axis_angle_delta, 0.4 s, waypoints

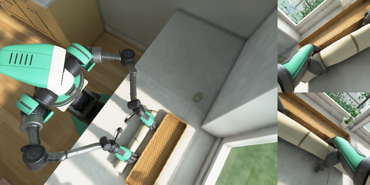R 618 -103 933, 4 10 -99, 100 -1 4, 95, tips 15 -8 124, 21 102 125, 4 102 125, -13 102 122, -28 101 104. L 627 98 936, 5 -10 -99, -100 0 -5, 40, tips 16 -18 124, 21 -74 125, 4 -73 125, -13 -69 123, -27 -68 109. Base. Camera 715 -87 2082, -21 29 -93, 83 55 -2

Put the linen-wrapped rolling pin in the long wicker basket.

right position: 0.2 -0.1 0.2; rotation: 0.05 -0.99 0.15 0.6; gripper: 6.9; thumb: 0.0 1.3 0.0; index: 0.0 -1.4 0.0; middle: 0.0 -1.4 0.0; ring: 0.0 -1.4 0.0; little: 0.1 -1.1 0.5
left position: 0.0 0.0 0.1; rotation: -0.12 -0.99 0.09 0.4; gripper: 2.6; thumb: 0.1 -2.3 -0.5; index: -0.1 1.5 -0.3; middle: 0.0 0.8 -0.2; ring: 0.0 0.2 -0.1; little: 0.0 0.0 0.0
base: 0.0 0.0 0.0
